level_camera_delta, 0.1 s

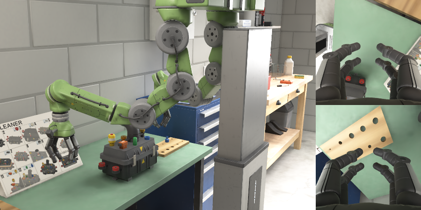R 15 554 1907, 0 100 -1, -88 0 -48, 20, tips 18 -18 147, 18 18 147, -18 18 147, -18 -18 147. L -350 502 1265, 0 100 0, -96 0 28, 32, tips 18 24 146, 18 -24 147, -18 -24 147, -18 24 147. Base. Camera 1480, 0 23 97, 100 -1 0

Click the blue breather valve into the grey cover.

R526532544501504500501t500500500i500500500m500500500r500500500 L500500500500500500499t500500500i500500500m500500500r500500500 B500500500
